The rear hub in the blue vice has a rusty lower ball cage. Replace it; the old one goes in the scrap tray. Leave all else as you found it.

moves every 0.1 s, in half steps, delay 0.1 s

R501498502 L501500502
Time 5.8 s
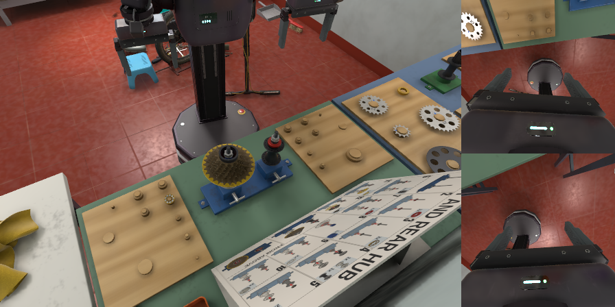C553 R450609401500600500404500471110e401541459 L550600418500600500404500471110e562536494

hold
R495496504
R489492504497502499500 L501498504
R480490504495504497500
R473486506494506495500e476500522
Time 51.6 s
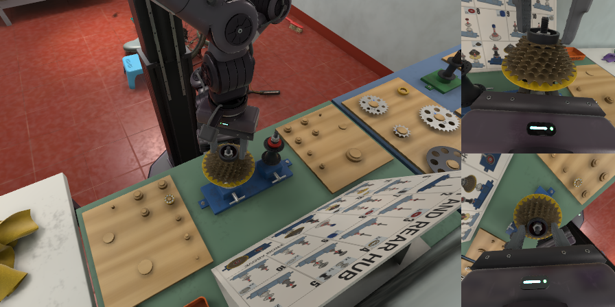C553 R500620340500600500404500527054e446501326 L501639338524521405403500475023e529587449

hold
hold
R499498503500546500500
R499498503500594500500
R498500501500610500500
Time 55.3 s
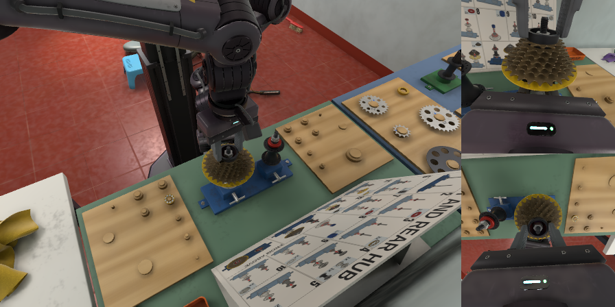C553 R501620340500600500415500447043e434527323 L501639338524521405403500475023e529587449

R499498503500500500490
R499498503500500500490
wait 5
R499498503500452500500
R499498503500406500500
R499498503500392500500e510474499
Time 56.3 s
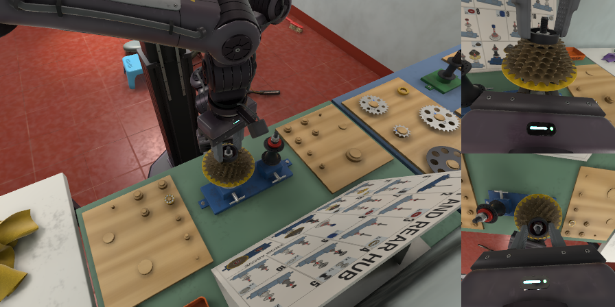C553 R500620340500600500439500421043e434525322 L501639338524521405403500475023e529587449

R499498503500392500500
R499498503500390500500
R499498503500390500500e513470500
R499498504500390500500
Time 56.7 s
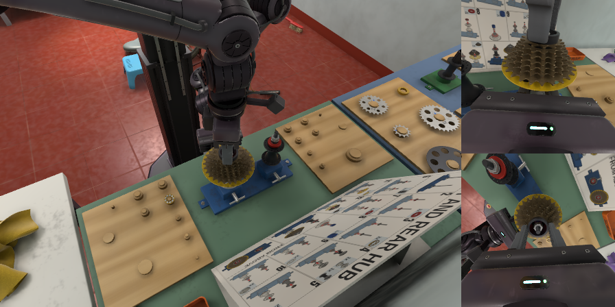C553 R500620340500600500518500402043e436519322 L501639338525521405403500475023e529587449

R499498504500390500500
R499498504500390500490e516470503
R499498504500390500490
R499498504500390500490e519466507
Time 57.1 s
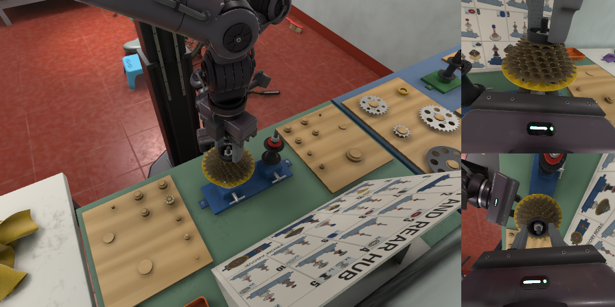C553 R500619340500600500585500448042e439512323 L501639338524520405403500475023e529587449

R499498504500390500500
R499498504500390500500
R497498505500392500500e520468510
R497498505500390500500
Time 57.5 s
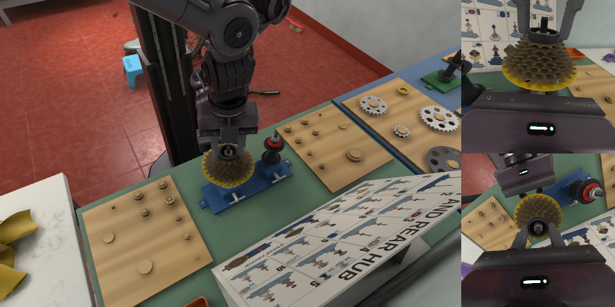C553 R501619340500600500596500528042e443505325 L501639338524520405403500475023e529587449

R497498505501390502500
R497498505501392502500e513490507
R497498503500390500500e503500501
R497498503500390500500e500502500
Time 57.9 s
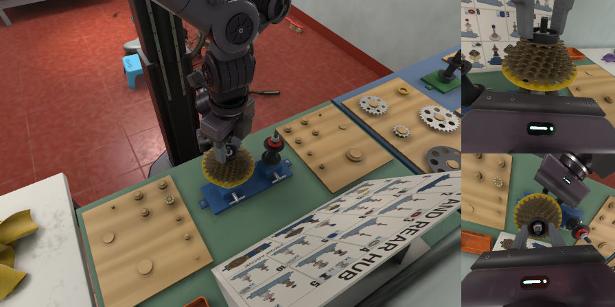C553 R501619340500600500543500590042e446501326 L501639338524521405403500475023e529587449

R497498503500392500500e503502501
R497498503500390500500e503502501
R497498503500390500500e503500501
R496498501500390500500e500502500
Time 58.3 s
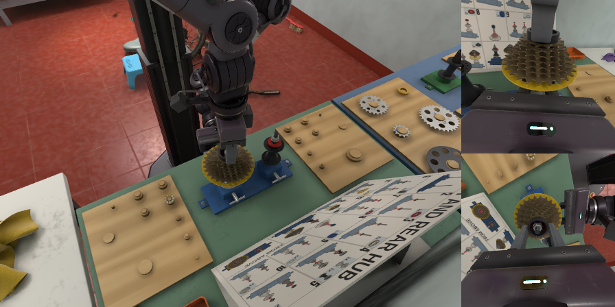C553 R501619340500600500462500592042e446501327 L501639338524521405403501475023e529587449

R496498501500390500500e500502500
R498498501500392500500e505498503
R498498501500400500514e502506499
R498498501498438501512
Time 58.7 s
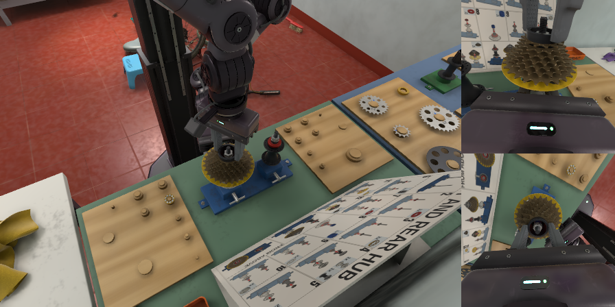C553 R501619340500600500407500536042e446500327 L501639338524521405403501475023e529587449

R496498501498478501500
R499498503500496500500
hold
hold
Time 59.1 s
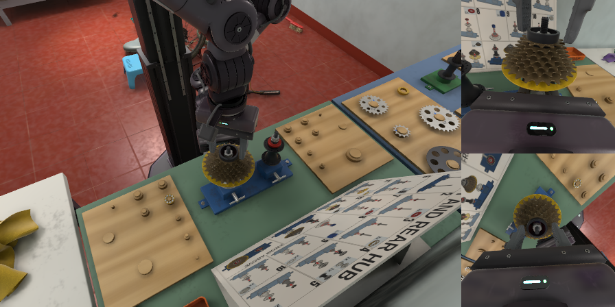C553 R500619340500600500403500526054e446500327 L501639338524521405403500475023e529587449

hold
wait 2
R499500503500546500500
R499500503500594500500
R498498501500610500500
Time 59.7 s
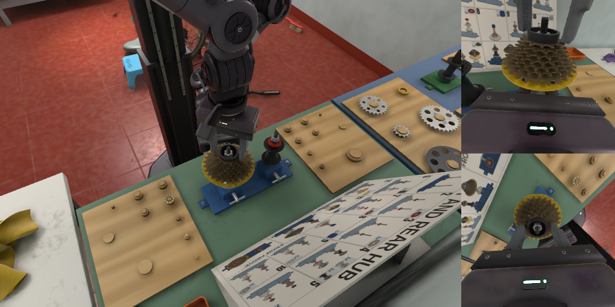C553 R501619340500600500413500549054e444504325 L501639338524521405403500475023e529587449

R498498501500610500500
R499500503500610500500
R499500503500610500500
R499498503500610500500
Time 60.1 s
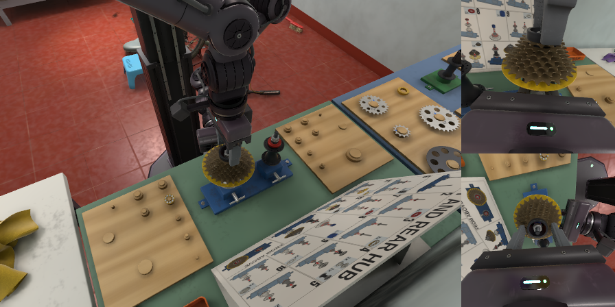C553 R500619340500600500478500598054e439511323 L501639338524521405403500475023e529587449

R499498503500610500500
R499500503498608501500
R501500502500608500500
R501498502500610500500
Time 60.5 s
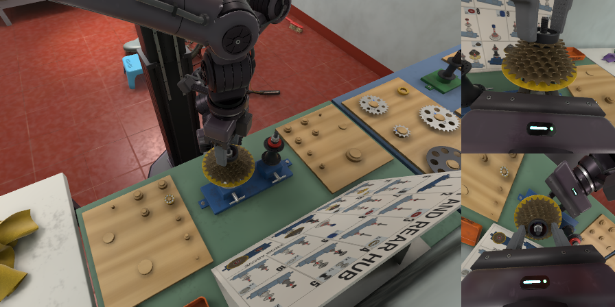C553 R500619340500600500557500582054e436519322 L501639338524521405403500475023e529587449

R499498503500610500500e494520500
R499498503500610500500
R499498503500610500500
R499500503501610502500e505508503
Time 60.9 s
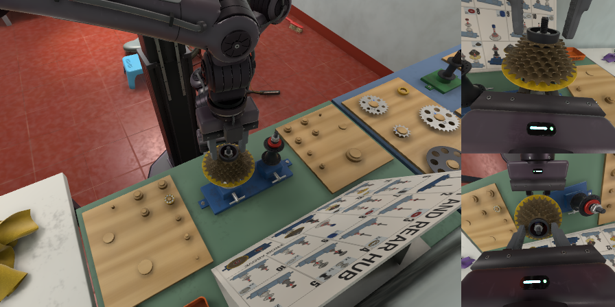C553 R500619340500600500599499511054e434524322 L501639338524521405403500475023e529587449

R499500503501610502500e507500502
R501498502498608501500e502494499
R499498503500610500500
R501498502500610500500e500500500
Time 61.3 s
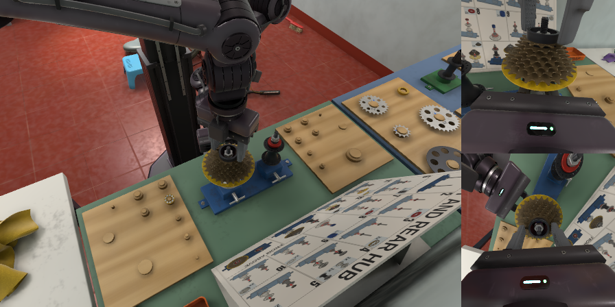C553 R500619340500600500575500434054e434524322 L501639338524521405403500475023e529587449

R499500503500610500500e504498501
R499498503500610500500e502492499
R499498503500610500500
R501498502500608500500e503502501
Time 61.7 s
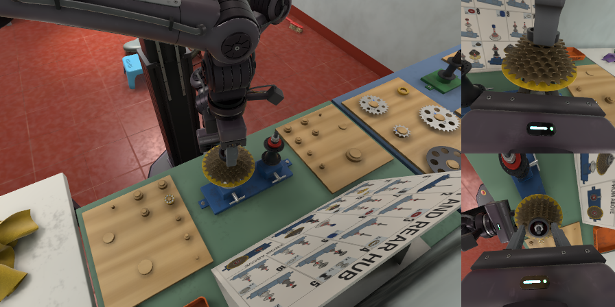C553 R500619340500600500501500400054e434524322 L501639338524521405403500475023e529587449

R499500503500610500500e504498501
R499498503500610500500
R499498503500602500500
R498498501500564500500
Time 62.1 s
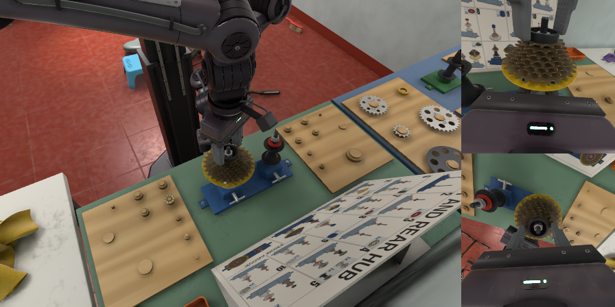C553 R500619340500600500427500432054e433527323 L501639338524521405403500475023e529587449

hold
hold
R499500503500500500460
R499500503500500500460
R499500503500500500460
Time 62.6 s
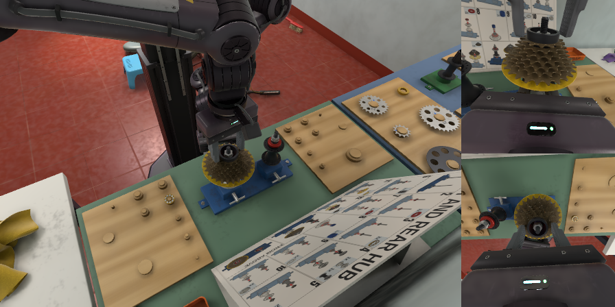C553 R500619340500600500416500446054e433528323 L501639338524521405403500475023e529587449

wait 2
R499498503500500500460
R499498503500500500490
R499498503500500500490
R499498503500500500490
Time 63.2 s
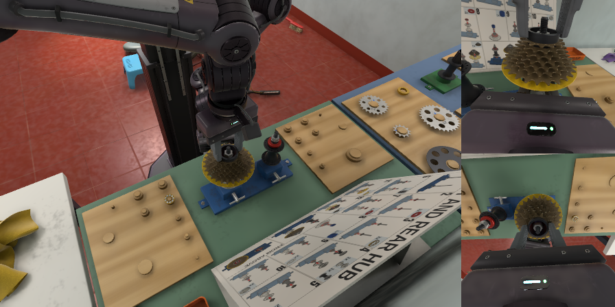C553 R500619340500600500416500446043e433528323 L501639338524521405403500475023e529587449

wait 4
R499496503500456500500e510480499
R499496503500412500500
R499494503498396501500
R499492503498396501500
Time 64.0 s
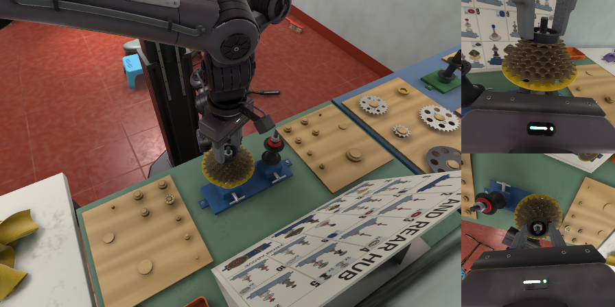C553 R500619340500600500454500411043e434523322 L501639338524521405403500475023e529587449

R501492502500396500500
R499490503500396500500e513468500
R499490504500396500500e515462502
R499490504500396500500
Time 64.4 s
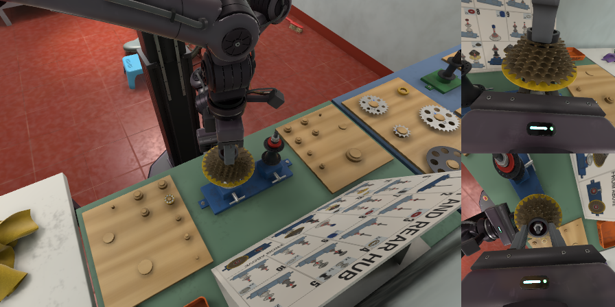C553 R500619340500600500531500405043e437517322 L501639338524521405403500475023e529587449

R499490504500396500500
R499490504500396500500
R499490504500396500500e514466504
R499490504500396500500e517464507
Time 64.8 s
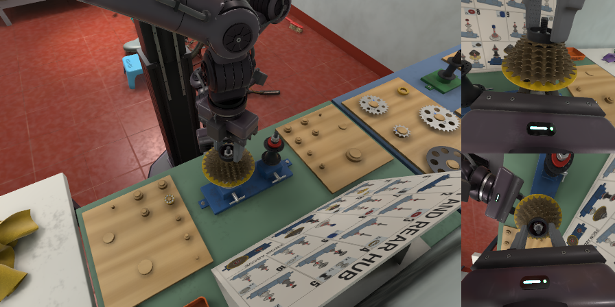C553 R500619340500600500590500456043e439511323 L501639338524521405403500475023e529587449

R499490504500396500500e518464509 Le501502496
R499490504500396500500e518462509
R499490504500396500500
R497490505500394500500
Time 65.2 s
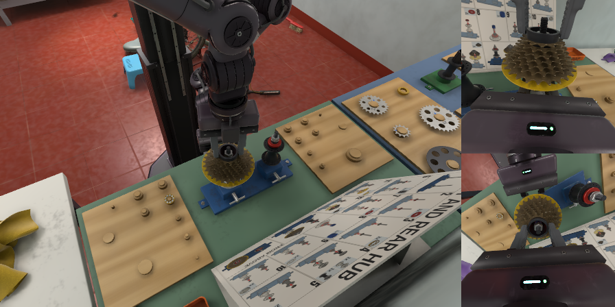C553 R501619340500600500594500533043e443504325 L501639338524520405403500475023e529587449

R497490505500396500500
R497490505500396500500e511482507
R497490503500396500500e508486506
R497490503500402500500e503498501
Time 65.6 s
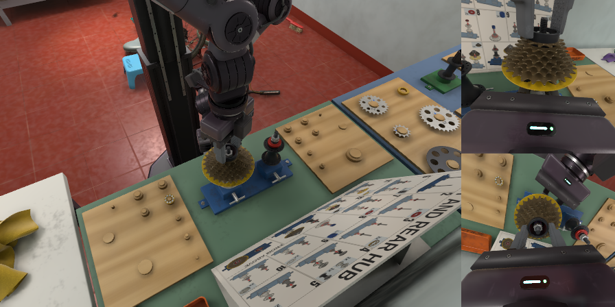C553 R501619340500600500542500591043e446500327 L501639338524521405403501475023e529587449

R497490503500440500500e497502499
R499492503500480500500
hold
hold
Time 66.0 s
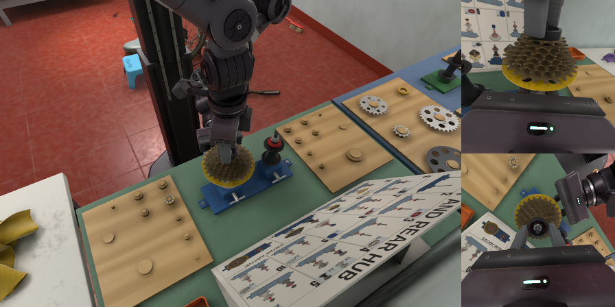C553 R500618340500600500516500599043e445500326 L501639338524521405403500475023e529587449

R499496503
R499488503500504500500
R497466503500512500500
R499446503500520500500
R501430502500526500500
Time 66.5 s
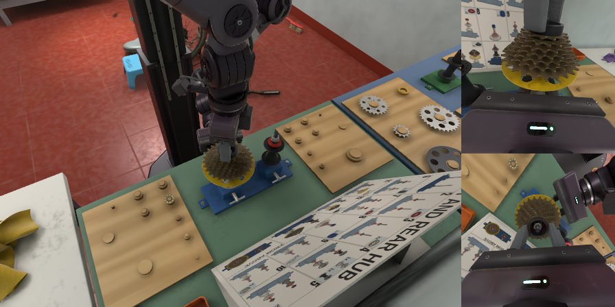C553 R500614340500600500523500597043e443497326 L502639338524521405403500475023e529587449

R496430499500528500500
R489444491500526500500
R476464478500526500500
R460480460500532500500
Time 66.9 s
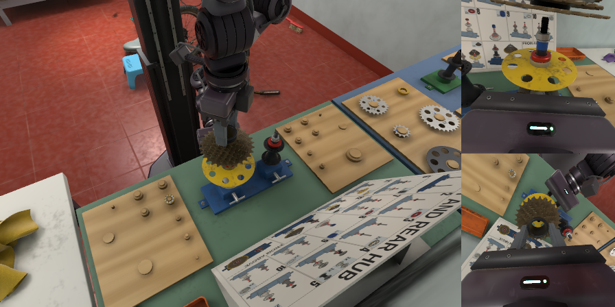C553 R499602339500600500542500591043e436492325 L502639338524521405403500475023e529587449

R447490443500536500500
R441498439500536500500
R442502441498536501500e448502493
R445504444498536501500e453504496
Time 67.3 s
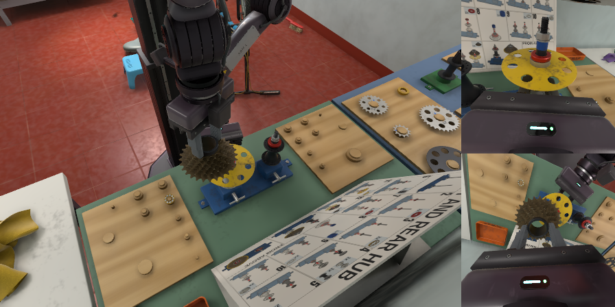C553 R487601326500600501564499576043e422492323 L501639338524521405403500475023e529587449

R448506447500536500500e455510495
R450512449500536500500e454524494
R451516450500536500500e454536494
R454518454500536500500
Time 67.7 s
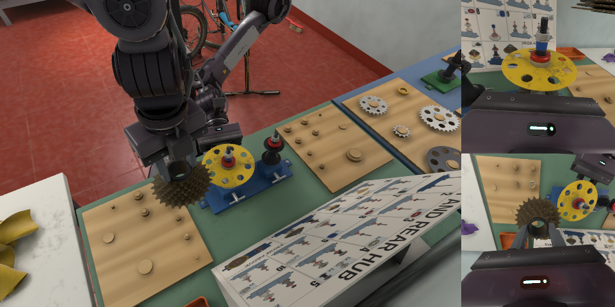C553 R476604314500600500583500556043e411497322 L501639338524521405403500475023e529587449

R456520455498536501500
R460524460498536501500
R463528463500536500500e480538498
R466532465500536500500e480544498
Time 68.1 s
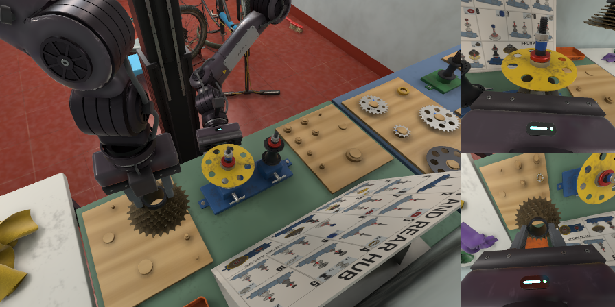C553 R466610304500600500595500531043e404503321 L501639338524521405403500475023e529587449

R467536468500536500500
R470540472498536501500
R473544475498536501500
R478548477500534500500
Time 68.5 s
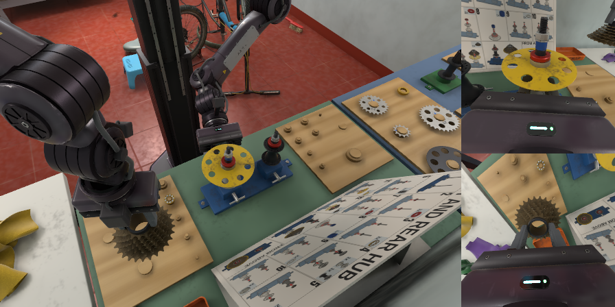C553 R459619296500600500600500503043e401511321 L501639338525521405403500475023e529587449

R481554481500534500500
R485558486500536500500
R486562490498536501500
R489568493498536501500
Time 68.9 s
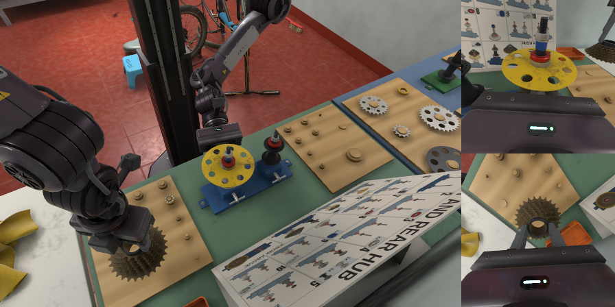C553 R455632291500600501597500476043e403519321 L501639338524521405403500475023e529587449

R494568495500534500500
R497556499500528500500
R501538502498518501500
R499516504498508501500
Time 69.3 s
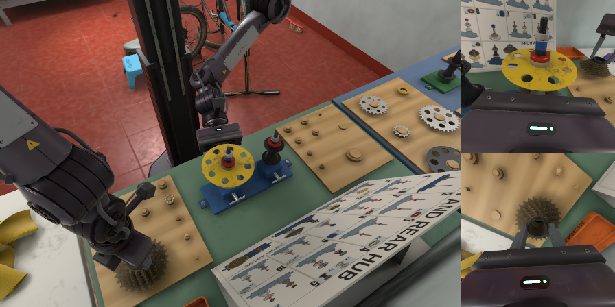C553 R454647290500600501589500454043e407529322 L501639338524521405403500475023e529587449

hold
hold
hold
hold
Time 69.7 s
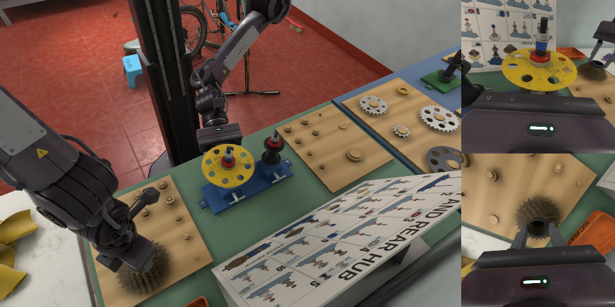C553 R454649290500600500588500452043e407529322 L501639338524521405403500475023e529587449

hold
R503494503
Re510496497
hold
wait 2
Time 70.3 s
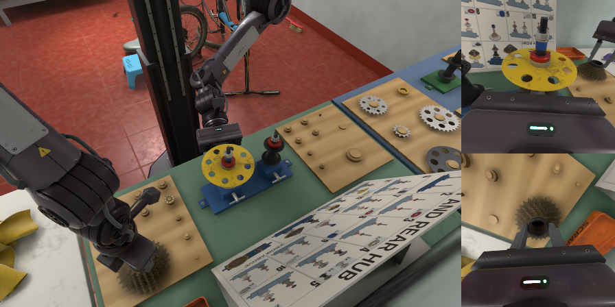C553 R454648290500600500588500453043e408528322 L501639338524521405403500475023e529587449

R501500502
R501506502
R501510502
R501508502
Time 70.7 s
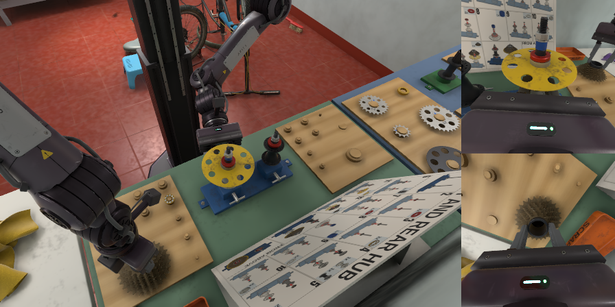C553 R454650290500600500588500453043e409530322 L501639338524521405403500475023e529587449

R501502504
hold
hold
R501500504500500500514
R501500504500500500511
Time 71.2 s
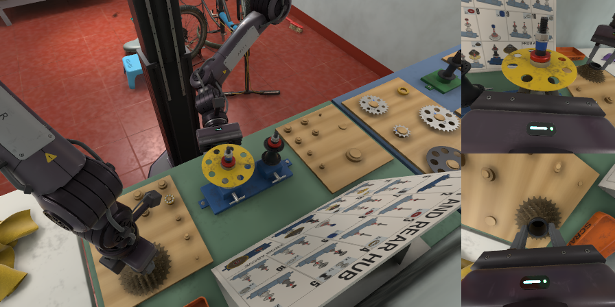C553 R454651290500600500588500452043e409530322 L501639338524521405403500475023e529587449

hold
hold
hold
hold
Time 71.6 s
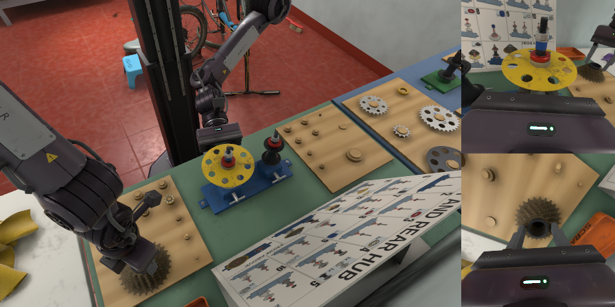C553 R454651290500600500588500453054e410530322 L501639338524521405403500475023e529587449

hold
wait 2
R501474502500512500496
R501452504500524500491
R504440505500530500500
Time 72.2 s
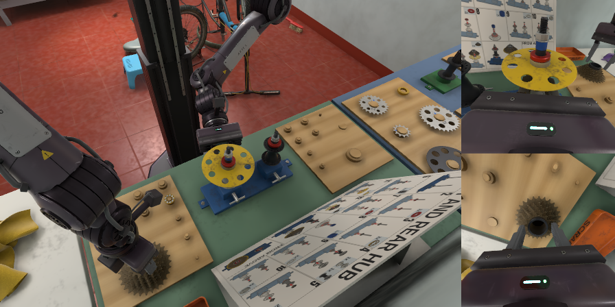C553 R454646290500600500583500445054e407528322 L501639338524521405403500475023e529587449

R503440510500534500488
R508440512500536500500
R511444515500536500496
R517448520500536500500e497480497
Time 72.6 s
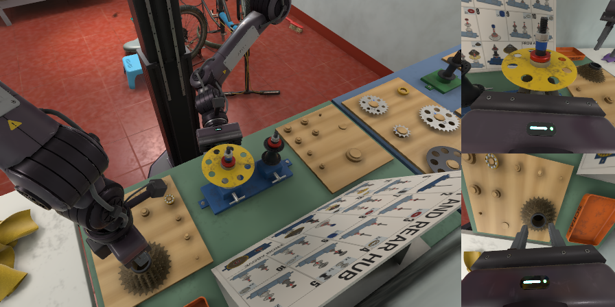C553 R456634292501600500566499425039e401523322 L501639338524521405403500475023e529587449

R517452522501536502497
R520454525501536502500
R523458526500536500500
R524462530500536500500
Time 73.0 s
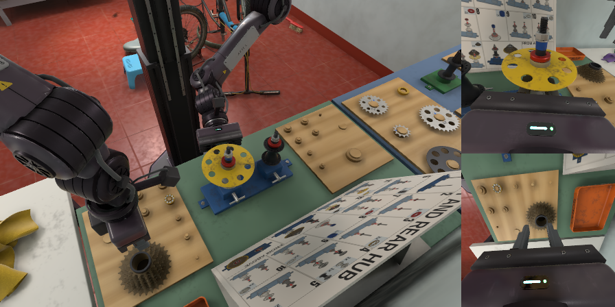C553 R460624297500600500542500409036e400520322 L501639338524521405403500475023e529587449

R527466531500536500496
R529468533500534500500
R532472536502536499500
R533474538500536500500
